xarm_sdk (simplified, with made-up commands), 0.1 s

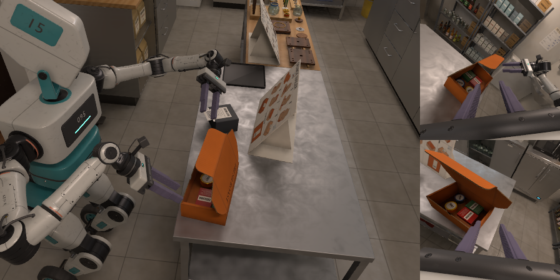R 542 -140 178, 69 24 -68, 46 -87 16, 50. L 547 213 238, 18 -91 -36, -59 -39 70, 50. Base. Camera 785 -789 1023, -16 73 -67, 96 26 5
right.set_servo_cartesian([542.3, -140.1, 177.8, 166.9, -45.9, 37.3])
right.set_gripper_position(334)
left.set_servo_cartesian([546.8, 213.0, 238.0, 117.4, -37.8, -6.8])
left.set_gripper_position(331)
base.move(0.0, 0.0, 0.0)

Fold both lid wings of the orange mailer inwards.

right.set_servo_cartesian([563.0, -153.5, 199.0, 161.2, -42.8, 55.8])
left.set_servo_cartesian([558.1, 219.0, 243.7, 137.0, -45.7, -27.9])
